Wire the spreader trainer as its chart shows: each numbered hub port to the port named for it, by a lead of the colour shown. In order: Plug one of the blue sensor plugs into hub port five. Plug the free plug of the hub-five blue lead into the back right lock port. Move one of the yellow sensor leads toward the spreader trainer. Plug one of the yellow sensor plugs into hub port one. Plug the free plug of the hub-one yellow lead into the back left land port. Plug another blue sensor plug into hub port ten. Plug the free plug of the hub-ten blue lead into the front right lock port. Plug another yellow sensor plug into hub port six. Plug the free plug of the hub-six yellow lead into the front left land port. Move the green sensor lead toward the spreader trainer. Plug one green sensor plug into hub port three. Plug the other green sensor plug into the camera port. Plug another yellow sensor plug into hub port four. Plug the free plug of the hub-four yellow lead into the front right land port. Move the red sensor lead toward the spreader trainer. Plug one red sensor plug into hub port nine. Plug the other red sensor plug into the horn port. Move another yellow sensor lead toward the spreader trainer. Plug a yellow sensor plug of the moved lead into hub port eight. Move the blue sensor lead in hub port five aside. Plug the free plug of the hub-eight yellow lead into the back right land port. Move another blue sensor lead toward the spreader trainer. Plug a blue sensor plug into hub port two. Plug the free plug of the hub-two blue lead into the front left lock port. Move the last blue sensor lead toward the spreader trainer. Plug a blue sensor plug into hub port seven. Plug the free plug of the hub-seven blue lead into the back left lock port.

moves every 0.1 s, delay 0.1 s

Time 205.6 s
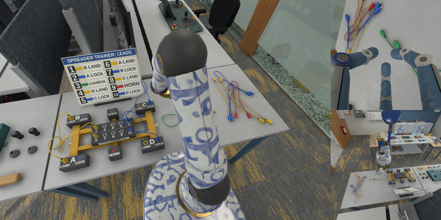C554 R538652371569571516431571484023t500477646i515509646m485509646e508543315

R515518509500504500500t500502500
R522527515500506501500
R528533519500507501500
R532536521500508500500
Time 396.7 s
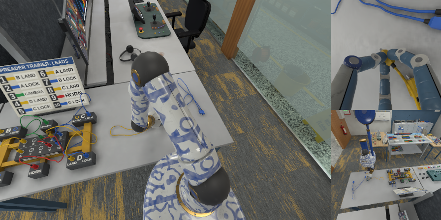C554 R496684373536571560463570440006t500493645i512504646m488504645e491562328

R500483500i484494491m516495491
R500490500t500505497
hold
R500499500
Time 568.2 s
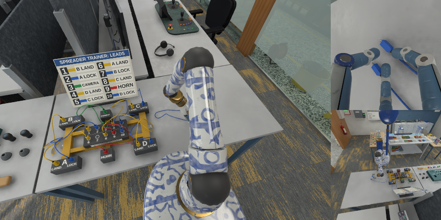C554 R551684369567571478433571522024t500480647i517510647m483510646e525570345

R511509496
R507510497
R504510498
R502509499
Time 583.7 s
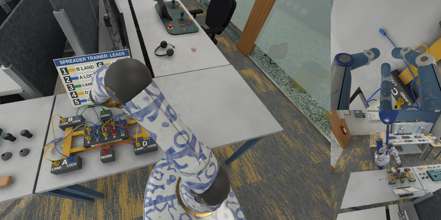C554 R481653362568571521433571479024t500480646i517510647m483510647e482553309

hold
R510502506
R521504513500501500500
R532505519
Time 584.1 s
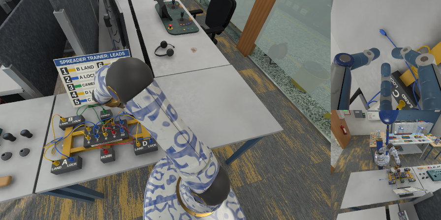C554 R484654364567571521433571479024t500480646i517510647m483510647e483553309

R538507522
R540509524500500500500
R539513523
R530525518500500500500
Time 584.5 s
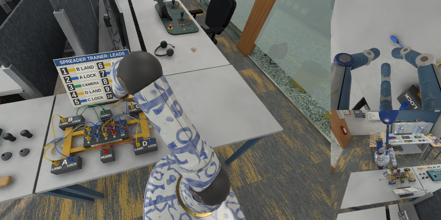C554 R500657373568571520433571479024t500480646i517510647m483510647e487553314

R521536512
R510542506
R503542501
R500535499
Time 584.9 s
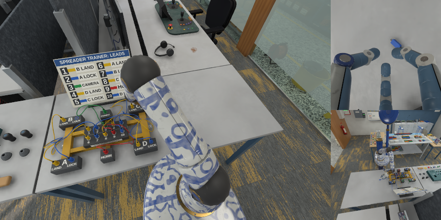C554 R507673378568570520433571479024t500480646i517510647m483510647e486561322

R499525500
R500513500
R500504500500500501500
hold
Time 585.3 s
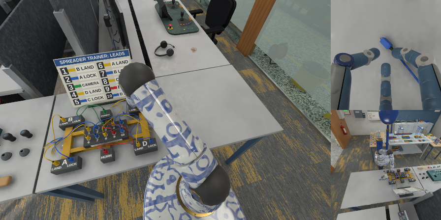C554 R507682378568570520433571479024t500480646i517510647m483510647e482569326

hold
R508504502
R516507504
R519509504
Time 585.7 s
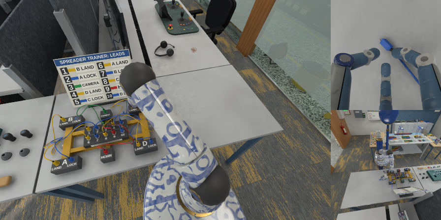C554 R509683378568571520432571479024t500480646i517510647m483510647e482569327

R516510504
R512511503
R508511502
R505510501
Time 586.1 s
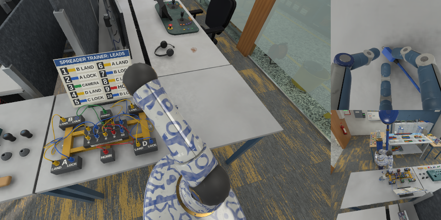C554 R516688380568571520432571479024t500480646i517510647m483510647e483572329

R503509501
R501506500
Ri500503501m499503501
Ri501505501m499505501
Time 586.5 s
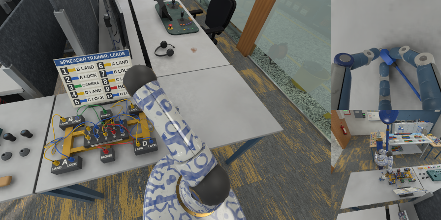C554 R516690380568571520432571479021t500480646i517506645m484506645e483574331

Ri501506502m498506502
Rt500502500i498504501m501504501
Rt500504500i497502501m503502501
Rt500504500i496501501
Rt500504500i496501501m504501501
Rt500504500i496501501m504501501
Rt500504500i500504501m500504501
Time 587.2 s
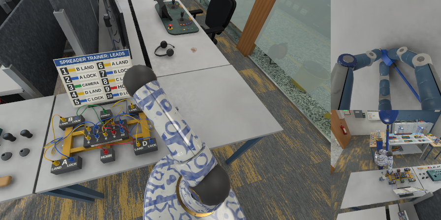C554 R516690380568571520432571479014t500484646i514504646m486504646e483574331

Rt500504500
Rt500505500
Rt500502499i496501499m504501499
Rt500505497i490497496m510497496
Rt500509494i485494492m516494492
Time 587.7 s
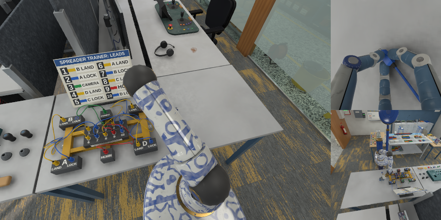C554 R517690380568571520432571479010t500489647i513505646m487505646e483574331

Rt500510494i485494492
R500500500
R500493500
R500485500i485495492
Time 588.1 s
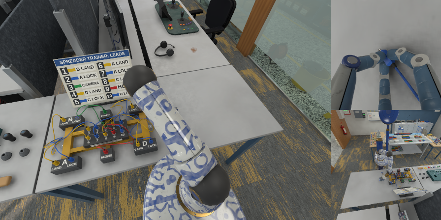C554 R517690380568571520432571479006t500491644i512504645m488504645e483574331

R500480500t500505498i484494492m515495492
R500479500
R500480500t500504498m516495492
R500483500i484495491
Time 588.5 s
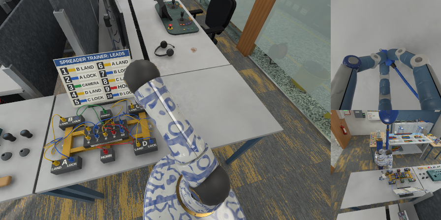C554 R517682380567571520432570479006t500492644i512504646m488504645e485568328

R500490500
R500496500m516495491
hold
Ri483495491
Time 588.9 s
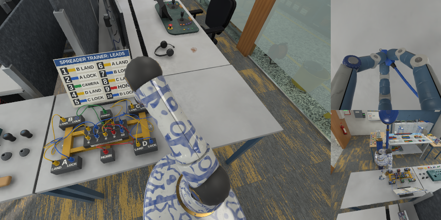C554 R517678380568571520432570479006t500492644i512504646m488504645e487565327

R498499500501500500500m517495491
R491490499502501504500t500504498
R482480498503502508500m517496491
R473470497504503511500i483496491
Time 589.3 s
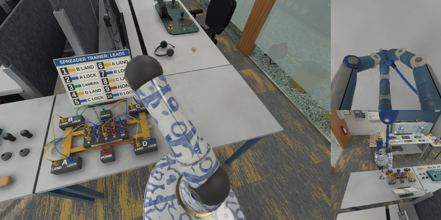C554 R514675380565573521429568481006t500492644i512504646m488504645e487563325

R466464497504504514500
R463462497504504515500
R462464497504504516500t500503499
R459467496503505516500
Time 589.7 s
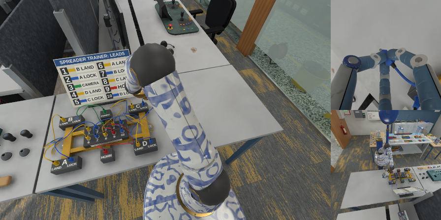C554 R499661379550583523416553489006t500492644i512504646m488504645e494550317

R456472496503506516500i483497491m517496491
R453477496503506517500
R451482496503505517500
R450486496502505517500m517497491
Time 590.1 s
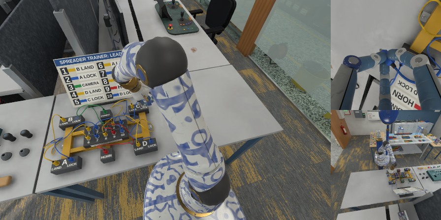C554 R479649377531592525405532499006t500492644i511504646m488504646e499543310

R448489496502505517500
R448492496502506516500
R448495495501506516500i482497490
R448497495501505517500t500502499
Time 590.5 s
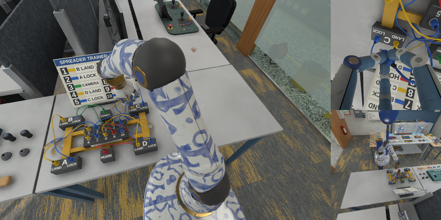C554 R456645375511596526401509508006t500493644i512504646m488504646e498543309

R448497496501505517500
R448496496500505517500
R448497496500505516500
R448498496500505516500m518497491
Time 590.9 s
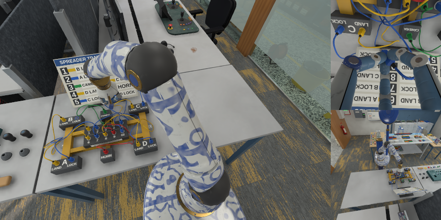C554 R433644373490596527402485516006t500492644i511505646m488504646e494545310

R447497495500505517500
R448497495499506517500t500501499
R448497496499505517500
R447498496499505517500
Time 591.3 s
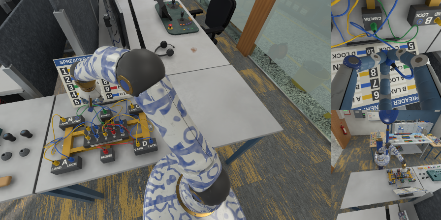C554 R410642371470591528410463524006t500492644i512505646m488505646e489549311

R448499496498505517500t500501500
R451502496498504516500m518497490
R454507496498504515500i481497490
R461517497498503513500
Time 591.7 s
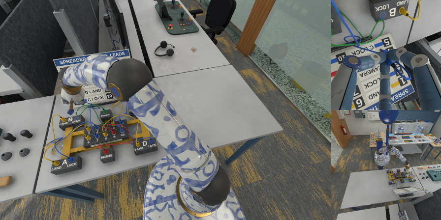C554 R387642370452583528422445531006t500492644i512505646m488505646e482556313

R469525497499502510500
R481531499500502507500
R491534500500501504500
R498536500
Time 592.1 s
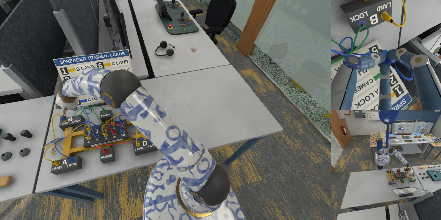C554 R375652369443577528431436534006t500492644i511505646m488505645e475566315

R500535500
R501531500i481497489
R501526500
R501515500
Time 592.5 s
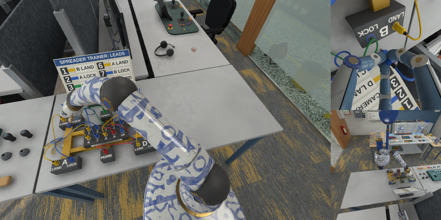C554 R375666369442577528431436534006t500492644i511505646m488505645e471573318

Rm519497490
hold
hold
R504502500t500502499i478495487m522495487
R508505500t500503499i476494486m524494486
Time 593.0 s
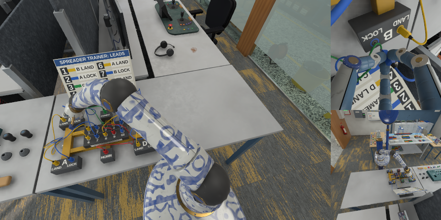C554 R375669369442577528431436534006t500492644i511505645m488505645e470575318

R507508501
R503510500i477495486m523495487
R500509500
R500507500
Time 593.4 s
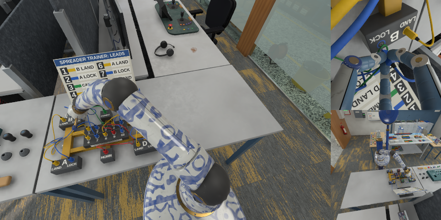C554 R377672369442577528431436534005t500493644i511505645m488505645e471576319

R500505500
R500504500
hold
Rt500502499
